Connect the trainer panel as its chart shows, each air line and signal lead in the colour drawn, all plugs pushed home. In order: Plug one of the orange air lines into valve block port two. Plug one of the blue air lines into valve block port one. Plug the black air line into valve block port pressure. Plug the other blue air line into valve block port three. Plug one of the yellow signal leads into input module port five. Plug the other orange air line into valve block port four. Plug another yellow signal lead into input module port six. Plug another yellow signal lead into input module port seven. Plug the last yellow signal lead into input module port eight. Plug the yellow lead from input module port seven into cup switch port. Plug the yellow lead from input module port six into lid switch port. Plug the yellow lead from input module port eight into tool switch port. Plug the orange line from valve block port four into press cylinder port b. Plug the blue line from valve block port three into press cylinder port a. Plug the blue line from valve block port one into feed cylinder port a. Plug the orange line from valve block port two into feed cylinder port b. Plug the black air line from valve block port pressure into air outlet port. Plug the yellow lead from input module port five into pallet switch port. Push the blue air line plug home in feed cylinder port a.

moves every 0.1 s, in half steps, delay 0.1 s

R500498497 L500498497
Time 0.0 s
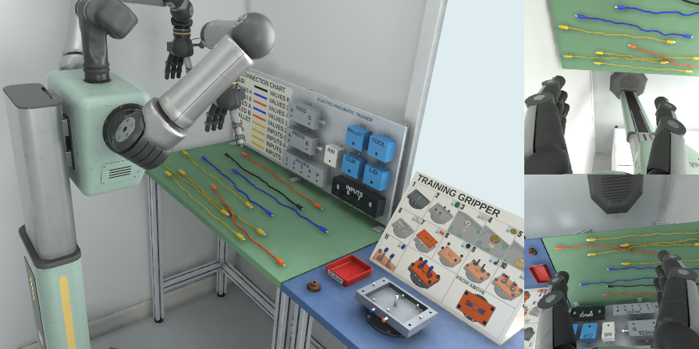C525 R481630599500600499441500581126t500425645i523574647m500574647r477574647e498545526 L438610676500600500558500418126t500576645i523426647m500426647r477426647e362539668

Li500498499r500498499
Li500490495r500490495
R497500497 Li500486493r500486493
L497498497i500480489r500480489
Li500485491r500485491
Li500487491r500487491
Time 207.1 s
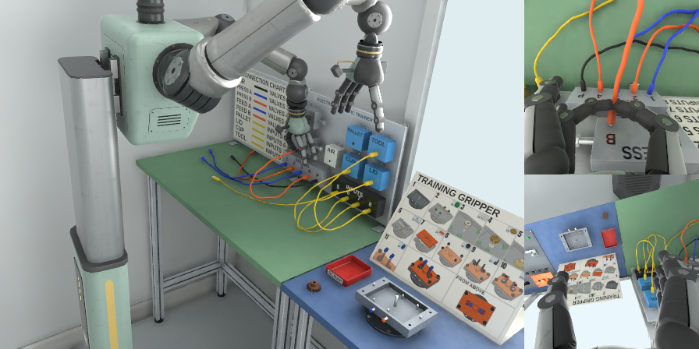C525 R565592541499600500451500587126t500425645i523574647m500574647r477574647e527513477 L543670666509599506442500582000t500512629i523424645m500495631r477423646e471566676

L505494506502500499500
L505494504502500496500
L504494502t500490494i500499500m500516489r500499499
Lt500488493m500518487
Lt500487492m500520485
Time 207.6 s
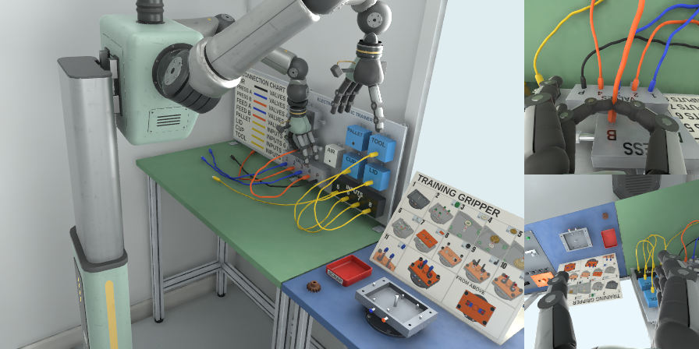C525 R565592541499600500451500587126t500425645i523574647m500574647r477574647e527513477 L544669666510599507442500582000t500512629i523422645m500495631r477423645e471566675

Lt500485490m500523482
L502498503t500483489m500526479
L505498506502500496500
L509496509504500495500
L511496509
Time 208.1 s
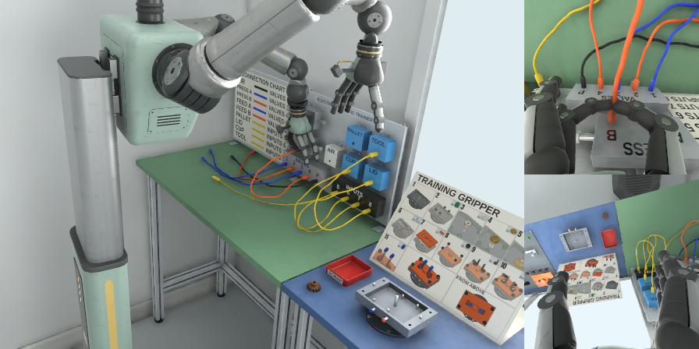C525 R565592541499600500451500587126t500425645i523574647m500574647r477574647e527513477 L544669667511599508442500582000t500511629i523422645m500495631r477422645e471566676

L513496511
L514494512
hold
L514498512
hold
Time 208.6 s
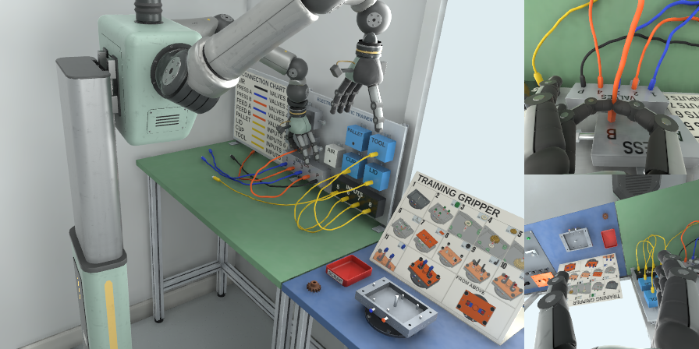C525 R565592541499600500451500587126t500425645i523574647m500574647r477574647e527513478 L545669667511599508442500582000t500511629i523422645m500495631r477422645e471566675

hold
L513496511
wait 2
L509494509
L505492506
L505490506500500497500
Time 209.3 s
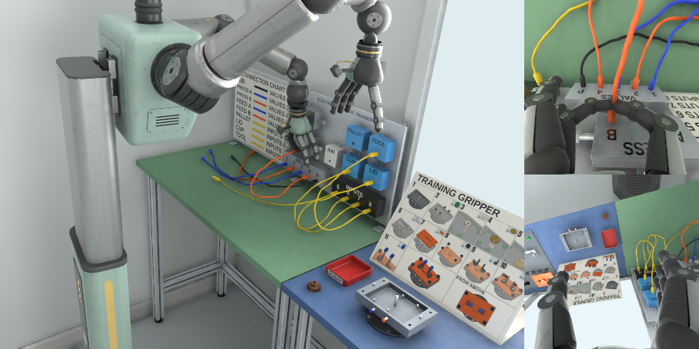C525 R565592541499600500451500587126t500425645i523574647m500574647r477574647e527513478 L545669667512599509442500582000t500511629i523422645m500495631r477422645e471566675

L506490508
L510490510
L514492512
L515494514
L515496514
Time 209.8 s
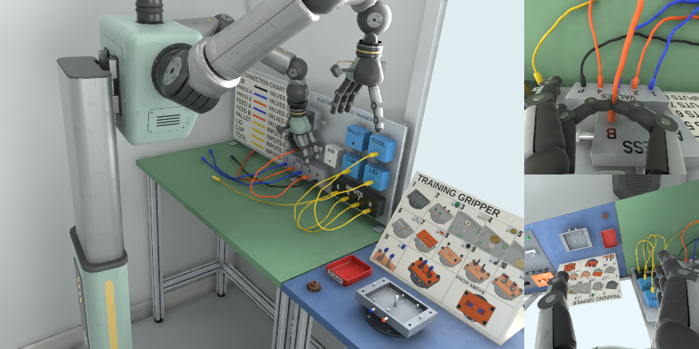C525 R565591541500600500451500587126t500425645i523574647m500574647r477574647e527513478 L545669667512599508443500582000t500511629i523422645m500495631r477422645e471566675

L514498512
hold
hold
hold
L510492510
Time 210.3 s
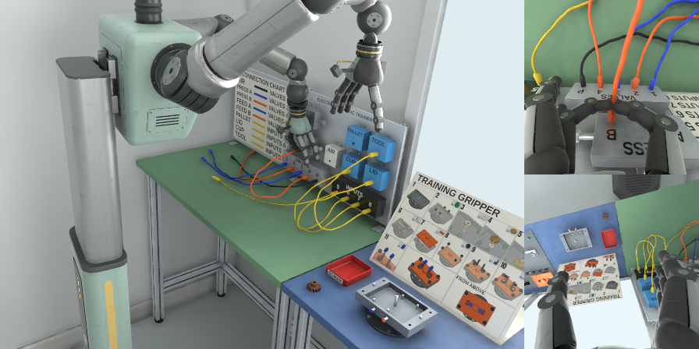C525 R565592541499600500451500587126t500425645i523574647m500574647r477574647e527513478 L545669667512599509443500582000t500511629i523422645m500495631r477422645e471566675

L505488506
L505488506
L505488506
L509488509
L513490511
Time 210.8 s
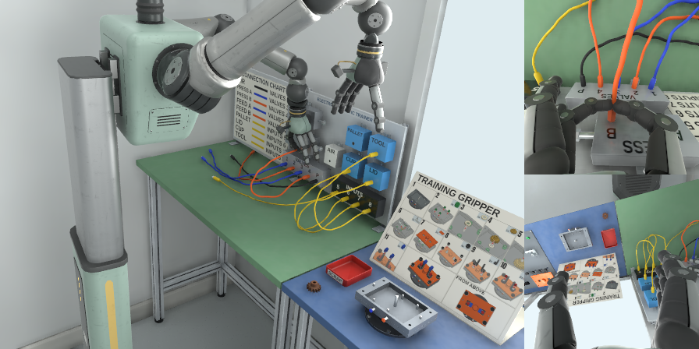C525 R565592541499600500451500587126t500425645i523574647m500574647r477574647e527513478 L545669667512599509443500582000t500511629i523422645m500495632r477422645e470566676

L509494509
L505500506
L505502506
L508502507
L510500510
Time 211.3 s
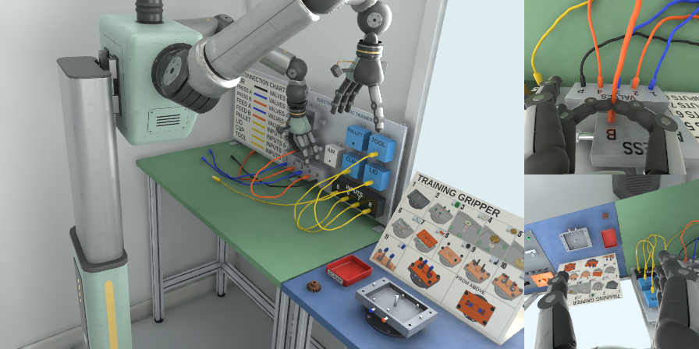C525 R565592541499600500451500587126t500425645i523574647m500574647r477574647e527513478 L545670667512599509442500582000t500510629i523422645m500495632r477422645e471567676

L512498513
L514494512
hold
L509494509
hold
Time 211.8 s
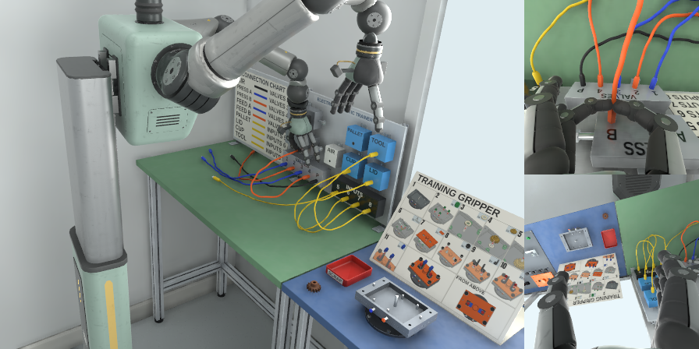C525 R565592541499600500451500587126t500425645i523574647m500574647r477574647e527513478 L546670668512599509443500582000t500511629i523422645m500495631r477422645e471567675

L506494508
hold
hold
L505494506t500489492i500493497m500518485r500494497
L504496505t500500498i500486492m500501495r500484491
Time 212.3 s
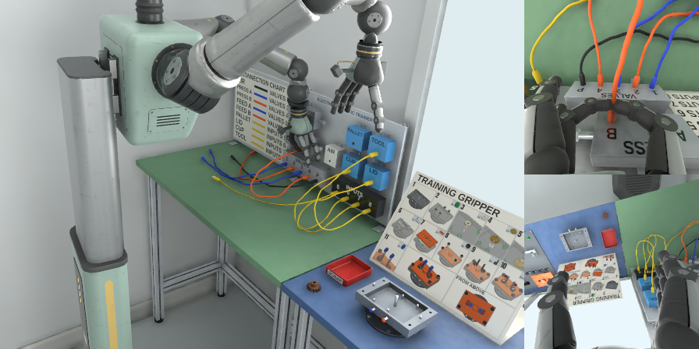C525 R565592541499600500451500587126t500425645i523574647m500574647r477574647e527513478 L546670668512599509442500582000t500511629i523421645m500495632r477421644e471567675

L501494502t500509501i500477485m500489499r500482489
L496490498t500510501i500482488m500487499r500483489
L490478493t500509501i500488491m500488499r500489492
L484466492m500494500r500493494
L475456483500498500500t500501499m500499500
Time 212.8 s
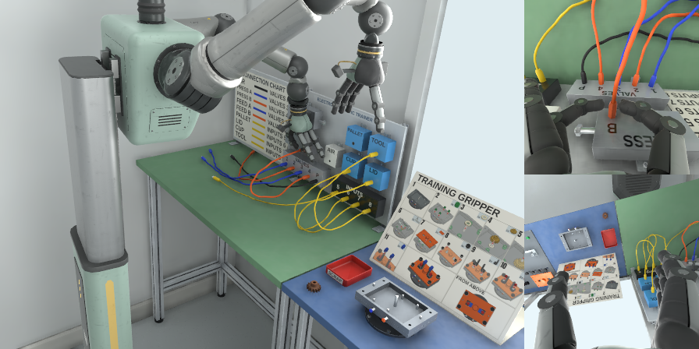C525 R565592541499600500451500587126t500425645i523574647m500574647r477574647e527513477 L545666667513599509442500582022t500520629i523398630m500481630r477398630e469564677

L465454476500496500500m500501501
L444466467500492500500t500499500r500498498
L426480460498488501500
L419490480498482501500r500497498e458492528
L415498510498474501500
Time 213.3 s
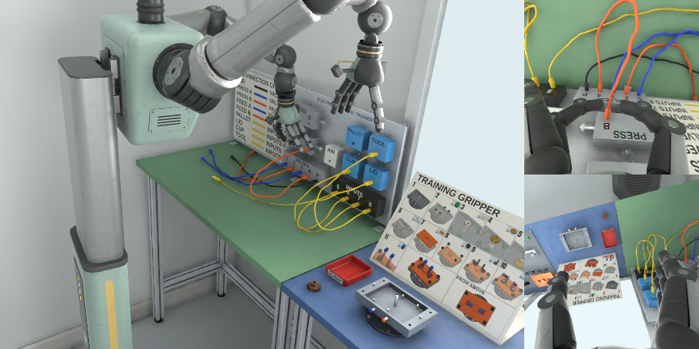C525 R565592541499600500451500587126t500425645i523574647m500574647r477574647e527514477 L527658660512599510433501574020t500520629i523398630m500482631r477400631e460560684

L416504541496468501500r500497497
L418508565496462501500
L418518575496460501500
L421526572497462500500e422514532
L423534571497462500500e427514526
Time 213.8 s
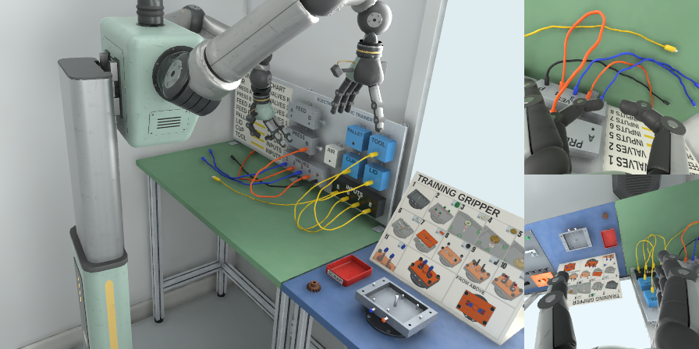C525 R565592541499600500451500587126t500425645i523574647m500574647r477574647e526514478 L507662676509599510413503549020t500520629i523398630m500482631r477398629e438563695

L425536570497460500500
L426540569499460498500
L425542567499462498500
L426540569498462497500
L426540569498460497500
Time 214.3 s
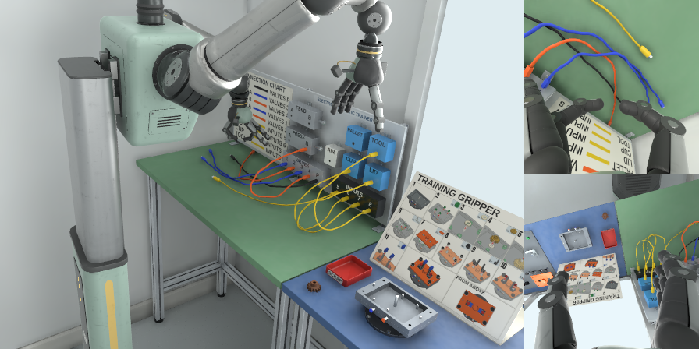C525 R565592541499600500451500587126t500425645i523574647m500574647r477574647e527513478 L487673695507599511401505513020t500520629i523398630m500482631r477397629e417569699

L426542569497460500500
L426540569497462500500e450512499
L426540569499462498500e452506498
L428540567499460498500
L428542565498460497500
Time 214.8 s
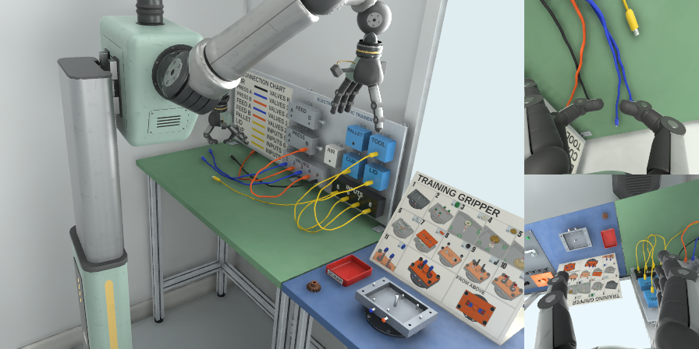C525 R565592541499600500451500587126t500425645i523574647m500574647r477574647e527514478 L467685715503599510403506475020t500520629i523398630m500482631r477397629e402573699

L435542560498464497500
L448548548499472498500
L467552529502480499500
L484544512502490499500
L496530501500496500500
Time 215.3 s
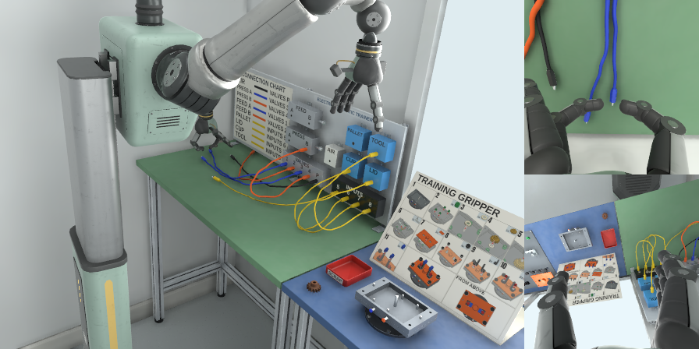C525 R565592542499600500451500587126t500425645i523574647m500574647r477574647e527514478 L455699727503600509412507453020t500520629i523398630m500482631r477397629e400578698

L500514497
hold
L498496497502500499500
hold
hold
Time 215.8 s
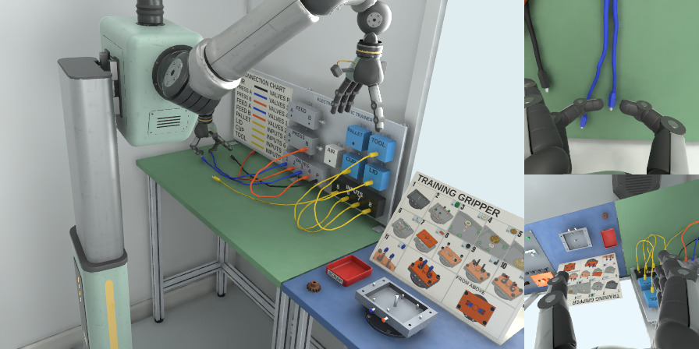C525 R565592541499600500451500587126t500425645i523574647m500574647r477574647e527514478 L454701727503600509412507452020t500520629i523398630m500482631r477397629e400579698

hold
hold
L502498496
L502498496
hold
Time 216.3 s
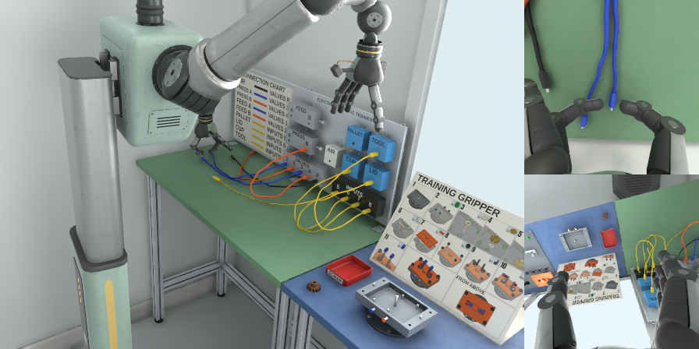C525 R565592542499600500451500587126t500425645i523574647m500574647r477574647e527514478 L455701726503600509412507452020t500520629i523398630m500482631r477397629e401579698

L500496497
hold
hold
L497512500
L495526504500502500500
L494534505
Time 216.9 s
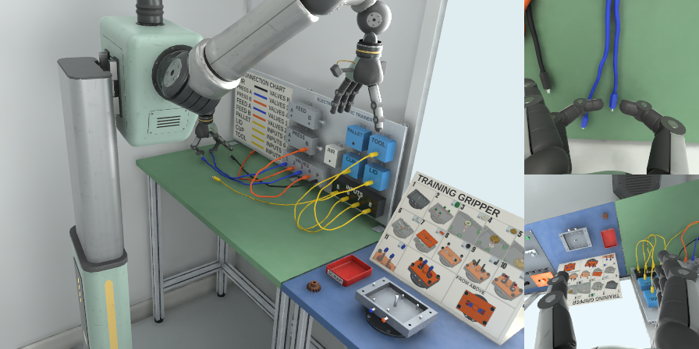C525 R565592541499600500451500587126t500425645i523574647m500574647r477574647e527514478 L455703726503600509412507453020t500520629i523398630m500482631r477397629e402580698

L496532505500502500500
L497528500e524510500
L499520498
L500514497
L496512498
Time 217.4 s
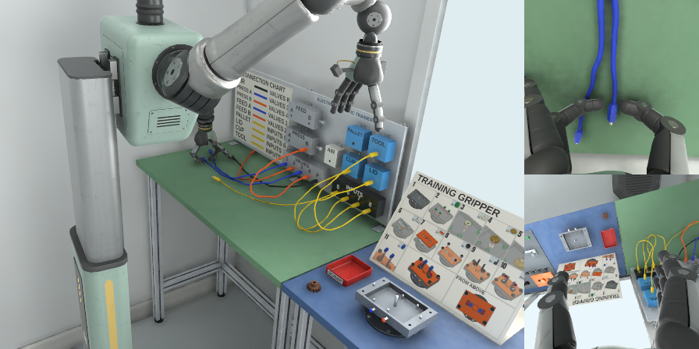C525 R565592542499600500451500587126t500425645i523574647m500574647r477574647e527513478 L455711728503600509412507454020t500520629i523398630m500482631r477397629e407583698

L499508498
hold
hold
Lm500502500
Lt500497502m500505500
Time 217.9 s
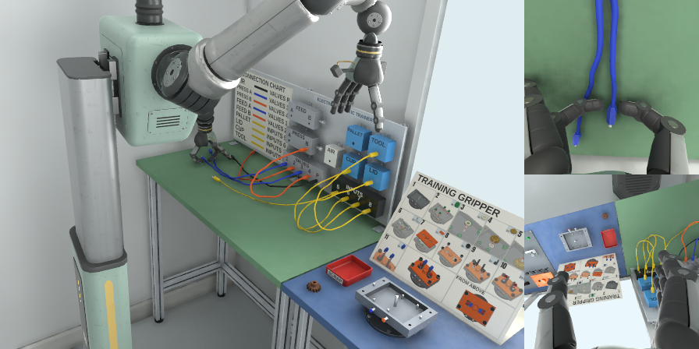C525 R565592541499600500451500587126t500425645i523574647m500574647r477574647e527514478 L454711728502600509412506453019t500519627i523398630m500482630r477397629e407583698

hold
Lm500505501
Lt500498502m500505501
R498498501 Lt500498502
Lt500498501m500505500
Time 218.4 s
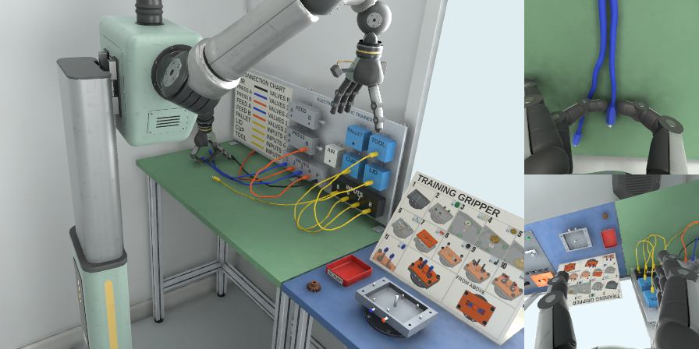C525 R565592541499600500451500587126t500425645i523574647m500574647r477574647e527513478 L454711728502600509412506453010t500516628i523398630m500488630r477397629e407583698

Lt500497501m500505500
Lt500497501m500505500
Lt500499500m500504498
Lt500493497i500502502m500514492r500505504
Lt500487492i500505504m500522484r500506505
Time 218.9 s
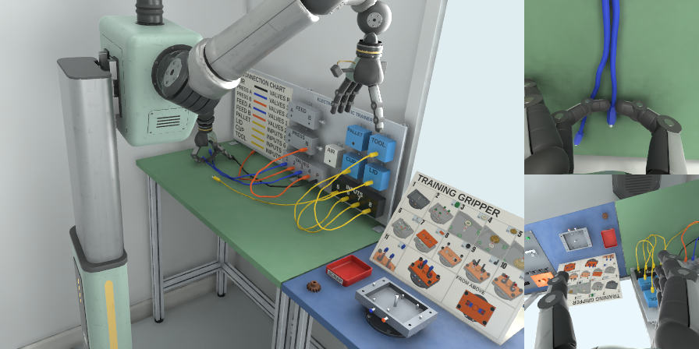C525 R565592541499600500451500587126t500425645i523574647m500574647r477574647e527513478 L455711728503600509412507453004t500513627i523398630m500491630r477398630e407583698

Lt500486492i500508507m500524482r500506505
Lt500486492r500506505
Li500506505r500506505
Li500506505r500507505
L495500496i500507505m500523483r500507504
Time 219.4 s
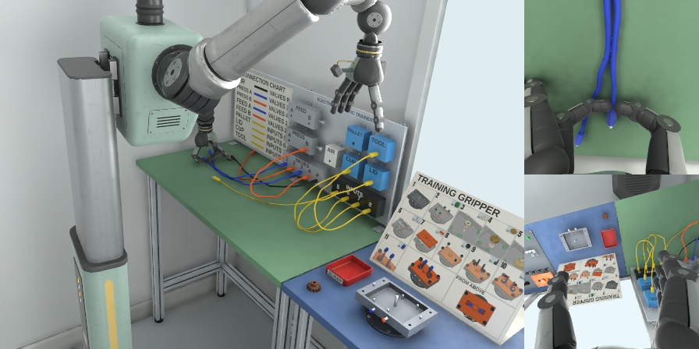C525 R565592541499600500451500587126t500425645i523574647m500574647r477574647e527513478 L455711728503599510412508453001t500512627i523404635m500493629r477407637e407583698

L495486496r500507504
L495470496r500507504
L499460498t500487493i500504503m500522485r500507504
L499460496t500491495i500504502m500517489r500507504
L499474498t500494497m500512493r500507503
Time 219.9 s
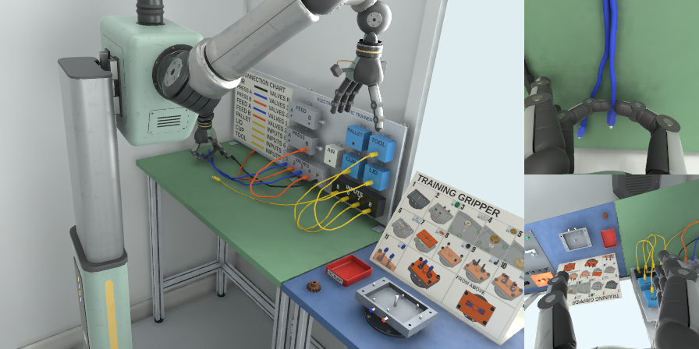C525 R565591542499600500451500587126t500425645i523574647m500574647r477574647e527513478 L454705728503600509412507454001t500512627i523411640m500493630r477417643e403580698

L499490498t500494497
Li500504502
Li500505502
Li500493495r500493497
Li500485490r500484491
